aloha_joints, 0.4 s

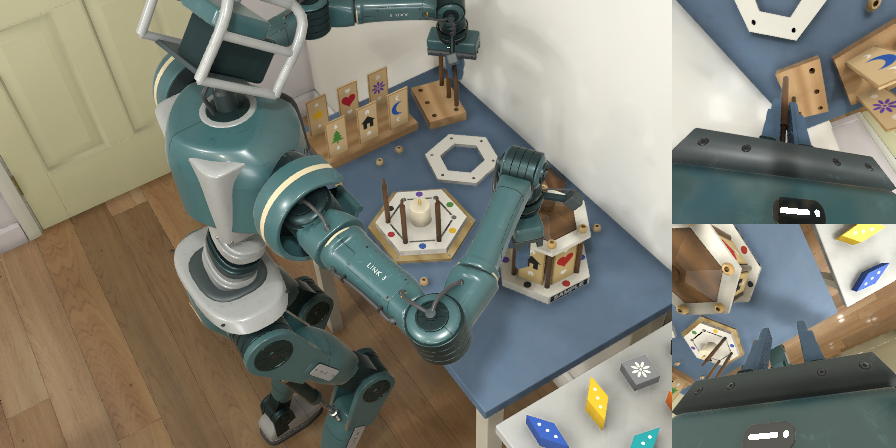R joints 108 89 -94 118 -83 102 -126, 340 -412 242, 0 0 -100, -42 -91 0, 36. L joints 87 14 -89 51 -101 86 -104, 633 142 150, 12 9 -99, -62 78 -1, 10. Torso joints 405. Base. Camera -323 -1111 1413, 28 61 -74, 84 -53 -12
[1.520, 0.248, -1.556, 0.884, -1.755, 1.497, -1.822, 0.09, 1.882, 1.552, -1.646, 2.055, -1.456, 1.775, -2.196, 0.33, 0.405, 0.000, 0.000, 0.000]

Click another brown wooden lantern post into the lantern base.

[1.527, 0.231, -1.562, 1.147, -1.758, 1.554, -1.547, 0.00, 1.882, 1.552, -1.646, 2.055, -1.456, 1.775, -2.196, 0.33, 0.405, 0.000, 0.000, 0.000]
